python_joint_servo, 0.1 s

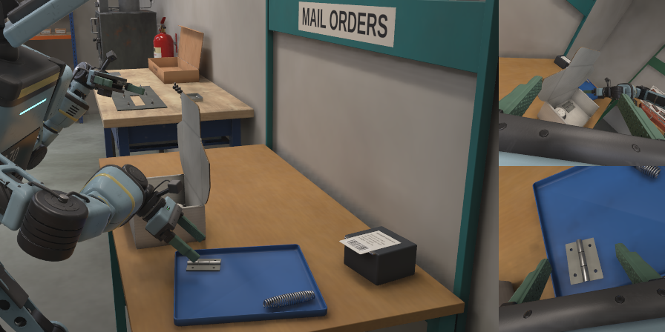R joints 90 34 -91 116 -161 84 90, 535 -120 857, 71 -3 -70, -5 -100 -1, 93. L joints -2 34 74 132 -52 76 -19, 288 413 1131, 72 -69 -7, -64 -70 32, 110. Torso joints 425. Base. Camera 652 -1312 1421, 0 95 -30, 100 -1 -1
right.servo_j([1.574, 0.597, -1.590, 2.031, -2.803, 1.465, 1.577])
right.gripper.move(0.093)
left.servo_j([-0.038, 0.587, 1.290, 2.306, -0.908, 1.332, -0.323])
left.gripper.move(0.110)
torso.move(0.425)
base.move(0.000, 0.000, 0.000)

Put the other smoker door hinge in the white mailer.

right.servo_j([1.569, 0.594, -1.596, 2.019, -2.811, 1.456, 1.579])
left.servo_j([-0.037, 0.587, 1.291, 2.306, -0.906, 1.332, -0.322])
